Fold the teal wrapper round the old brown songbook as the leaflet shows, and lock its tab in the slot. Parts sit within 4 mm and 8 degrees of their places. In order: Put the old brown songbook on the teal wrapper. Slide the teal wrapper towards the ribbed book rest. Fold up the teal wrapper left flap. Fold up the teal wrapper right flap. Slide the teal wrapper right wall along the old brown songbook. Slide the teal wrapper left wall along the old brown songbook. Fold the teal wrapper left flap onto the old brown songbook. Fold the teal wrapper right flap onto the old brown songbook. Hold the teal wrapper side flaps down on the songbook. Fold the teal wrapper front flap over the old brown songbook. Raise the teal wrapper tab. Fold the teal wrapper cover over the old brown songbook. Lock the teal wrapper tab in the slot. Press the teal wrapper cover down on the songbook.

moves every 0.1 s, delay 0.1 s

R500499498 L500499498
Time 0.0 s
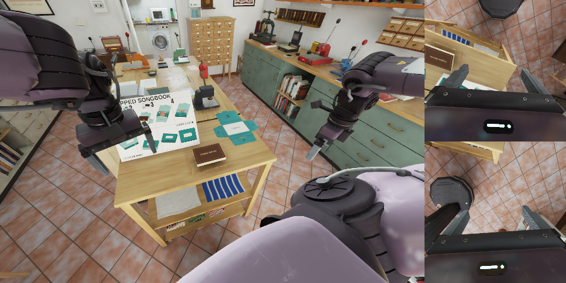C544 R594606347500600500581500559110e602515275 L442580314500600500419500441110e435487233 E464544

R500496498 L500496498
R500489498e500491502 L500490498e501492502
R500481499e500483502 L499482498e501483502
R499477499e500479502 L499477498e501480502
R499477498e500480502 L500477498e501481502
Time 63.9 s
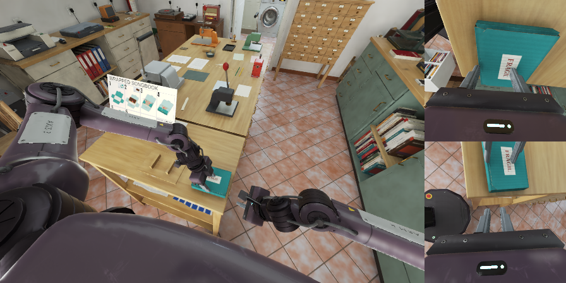C551 R522652300466584542534470589019e617579242 L494661320536593488529501596062e406557321 E520552

R500499499 L483471506501500503500
Re500500500 L466467510503500506500e478479485
L459466512503500507500
L461469511503500507500
L477481507
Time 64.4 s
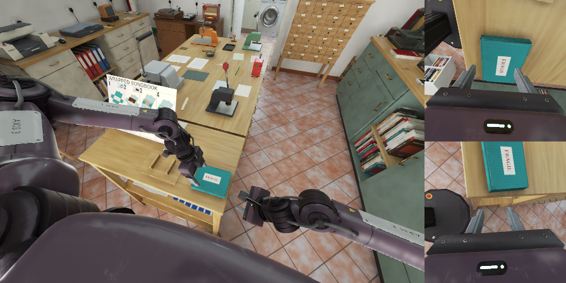C551 R522652299466584542534470589054e617579241 L481646324529595491529500596080e396549313 E520552

L493493503500500502500
L500499500
hold
hold
hold
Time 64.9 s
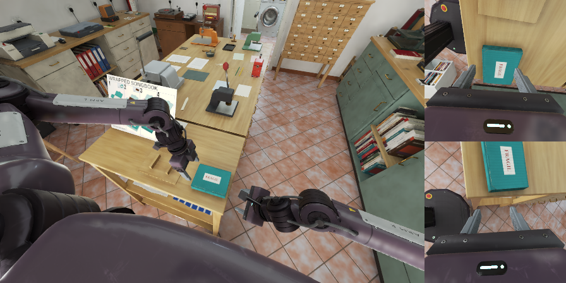C552 R522652299466584542534470589059e617579241 L476642326525596492529500596080e392547310 E520552

R499499498 L499499498
R499499498
R500500498
hold
hold
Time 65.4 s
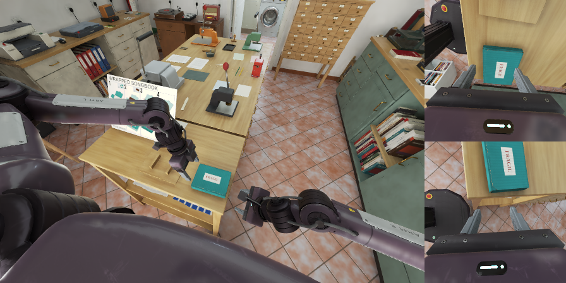C551 R522652299466584542534470589059e617579241 L475642326525596492529500596080e392547310 E520552

hold
R498503508494500495460 L495516505503500507460
R497506517488500491500 L489533512505500514460
R498507523485500489500 L489538516504500515460e535503527
R498507522485500488500 L491536513504500513460
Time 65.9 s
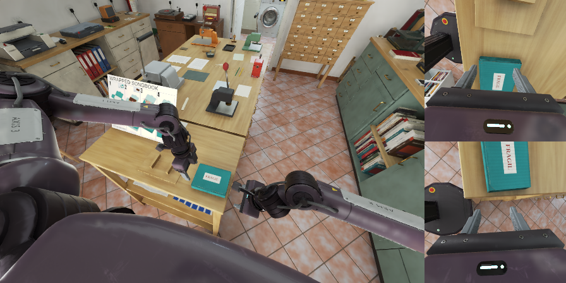C551 R521654304473591532532477592059e611580253 L472651330512599496529500596068e398548316 E520552

R497505519486500488500e461490551 L496530505503500508460
R496505517486501489500e460481548 L501523498502500503500e513518507
R497505516486501489500e457478543 L502512497e505515502
R497507515487500489500e457481535
R496515510492500493500e468488522 L501500499
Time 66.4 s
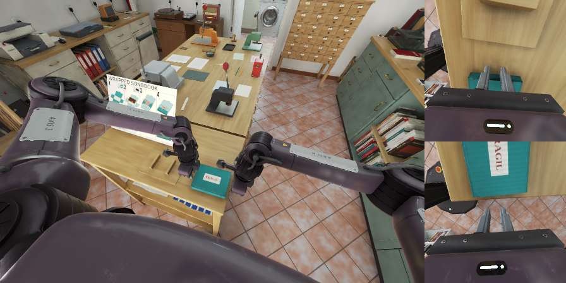C552 R520658315495600505529497596019e590573279 L471664332502600499529500596020e409554322 E520552

R496520506e481495511
R496514503e489500505 L504499498
R495504501e493500503 L506498497
R495499500 L507498496
R495499500 L506499497
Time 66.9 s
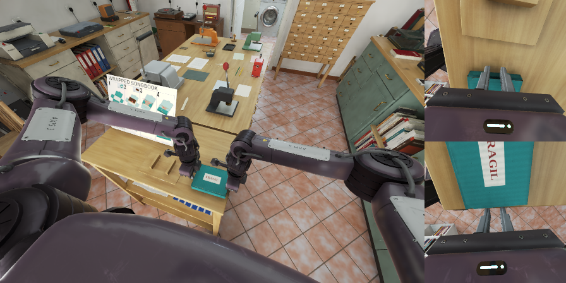C552 R517664318499600500530500596019e579570285 L473664331502600500529500596020e410554322 E520552

R497499500
hold
L501499498
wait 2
R510489496503500503540 L491489502501500496540
R519479493507499506540 L481479505502500492540
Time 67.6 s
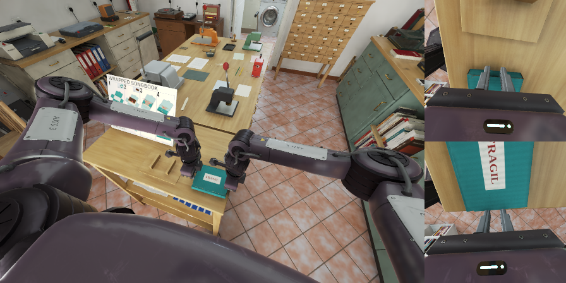C552 R516664318499600500529500596019e578570286 L474664331502600500529500596020e411555323 E520552

R520473492510499507540 L481472504504501489540
R516470493511499508540 L485469502505501487540
R515468494511499509540 L487468503505501486540
R513470495510499509538 L488471503504501487537
R508482497507499505500 L493482502502501492500
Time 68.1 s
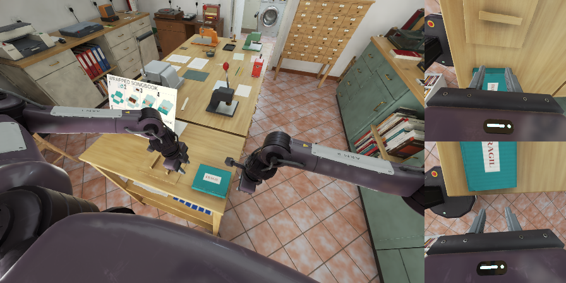C552 R525649315485597518529487595046e601565273 L465649334523597507529487595048e386552303 E520552

hold
L501500500500500500500
R501500500
hold
hold
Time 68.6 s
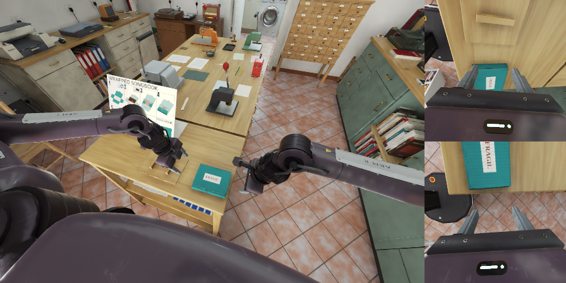C552 R527645315480595523528483594070e606563267 L463645335530595508528483594070e381552296 E520552

L500499498
hold
hold
hold
R500500499
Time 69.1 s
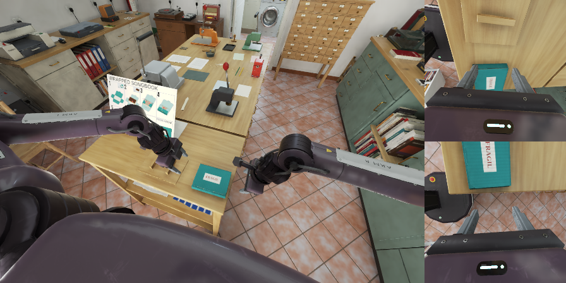C552 R527645315480595523528483594070e606563268 L463645335530595508528483594070e381552296 E520552

hold
L501499499
hold
hold
hold
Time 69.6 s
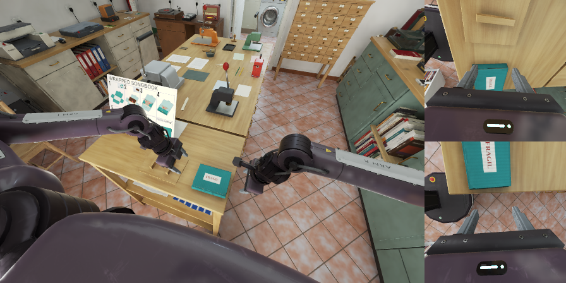C552 R527645315480595523528483594070e606563268 L463645335530595508528483594070e381552296 E520552

hold
hold
hold
hold
hold
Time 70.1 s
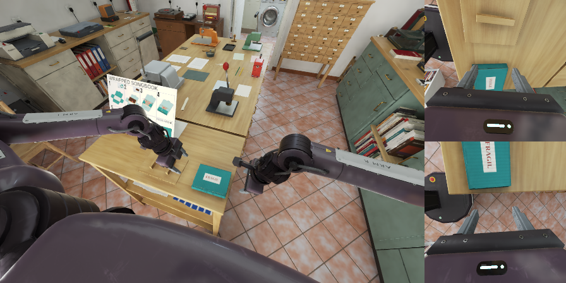C552 R527645315480595523528483594070e606563268 L463645335530595508528483594070e381552296 E520552

done
